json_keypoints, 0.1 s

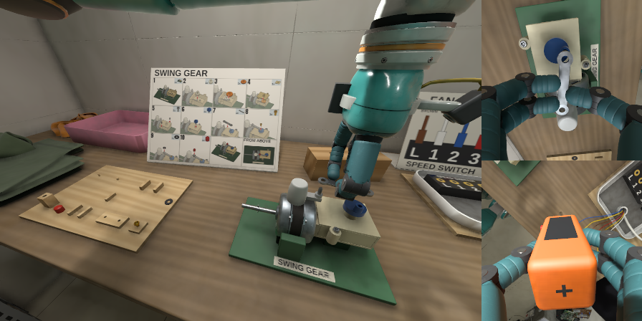R 341 -334 318, 2 1 -100, 67 -75 1, 35, tips 0 -26 145, 12 26 146, -12 27 147. L 385 -118 134, -1 -1 -100, -94 35 0, 4, tips 0 12 130, 12 -9 130, -12 -9 130. Base. Head 5 32. Camera 197 8 287, 84 8 -53, 9 -100 0
{"right": {"points": [338.1, -334.7, 438.1, 322.4, -313.4, 317.8, 359.5, -354.7, 318.5], "thumb": [0.0, -25.9, 144.7], "index": [11.5, 26.4, 146.2], "middle": [-11.5, 27.0, 146.6]}, "left": {"points": [386.3, -116.9, 253.7, 374.1, -113.4, 133.7, 396.8, -122.0, 133.6], "thumb": [0.0, 12.2, 129.6], "index": [11.5, -9.2, 130.3], "middle": [-11.5, -9.1, 130.1]}, "base": [0.0, 0.0, 0.000], "head": [0.094, 0.560]}

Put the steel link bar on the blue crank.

{"right": {"points": [338.0, -334.4, 439.2, 327.3, -318.6, 319.0, 354.4, -348.9, 319.5], "thumb": [0.0, 3.6, 132.0], "index": [11.5, 0.5, 136.3], "middle": [-11.5, 2.1, 137.7]}, "left": {"points": [385.3, -117.9, 249.7, 375.3, -115.2, 129.7, 393.9, -122.5, 129.6], "thumb": [0.0, 9.5, 127.4], "index": [11.5, -8.1, 129.7], "middle": [-11.5, -6.2, 128.3]}, "head": [0.092, 0.559]}
